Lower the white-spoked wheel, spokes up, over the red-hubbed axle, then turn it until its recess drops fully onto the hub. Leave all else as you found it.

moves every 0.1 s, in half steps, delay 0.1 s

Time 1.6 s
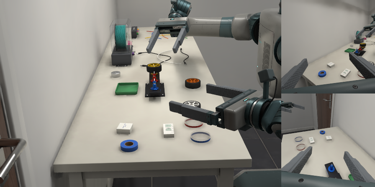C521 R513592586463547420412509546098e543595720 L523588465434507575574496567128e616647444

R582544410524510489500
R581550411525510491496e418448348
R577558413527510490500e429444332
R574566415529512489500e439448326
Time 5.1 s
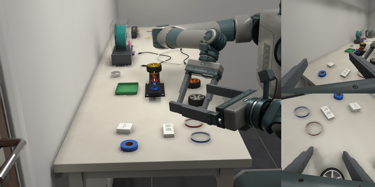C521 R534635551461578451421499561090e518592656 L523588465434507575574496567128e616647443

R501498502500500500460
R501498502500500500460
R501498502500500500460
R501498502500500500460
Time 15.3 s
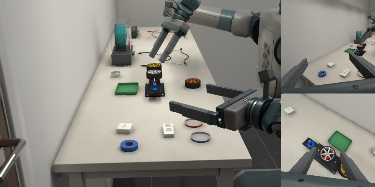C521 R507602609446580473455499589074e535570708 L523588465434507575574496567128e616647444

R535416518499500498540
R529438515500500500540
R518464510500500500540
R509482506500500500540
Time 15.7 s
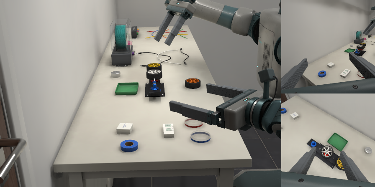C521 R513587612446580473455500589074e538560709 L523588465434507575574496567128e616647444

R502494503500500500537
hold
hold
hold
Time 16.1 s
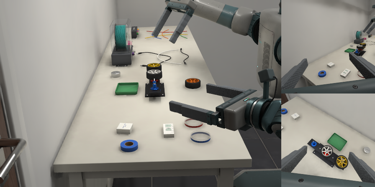C521 R514585612446580473455500589128e539559710 L523588465434507575574496567128e616647444

hold
hold
hold
hold
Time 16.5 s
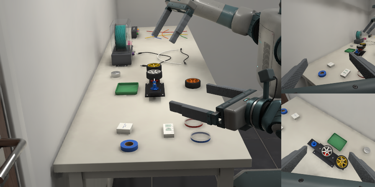C521 R514585612446580473455500589128e539559710 L523588465434507575574496567128e616647444

hold
hold
hold
hold
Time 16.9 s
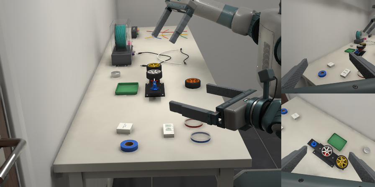C521 R514585612446580473455500589128e539559709 L523588465434507575574496567128e616647444

done
